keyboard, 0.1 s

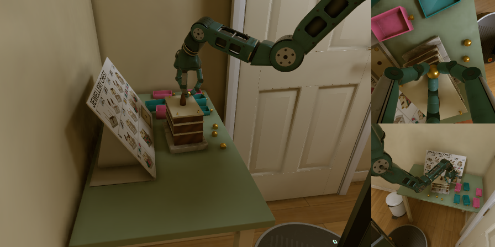R 5 381 916, 0 100 0, 70 0 -71, 15, tips 0 -16 152, 14 8 152, -14 8 152. Base. Camera 1331, 0 49 87, 100 1 0

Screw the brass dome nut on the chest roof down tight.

> w1 e8 x15 middle 1 -1 0
